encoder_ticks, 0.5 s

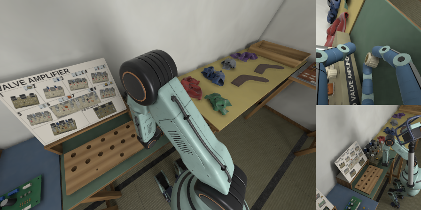R joints -20 32 141 -82 70 8, 285 -117 36, 17 -90 -40, 0 41 -91, 32, tips 0 -32 147, 14 8 149, -22 11 152. Torso joints 184. Base. Camera 43 170 629, 55 -34 -77, -52 -85 0
1816,2408,3650,1115,2840,2136,32,0,-32,147,14,8,149,-22,11,152,184,0,0,2048

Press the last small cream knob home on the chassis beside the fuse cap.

1817,2422,3646,1111,2838,2145,29,0,-32,147,12,7,148,-21,10,151,184,0,0,2048
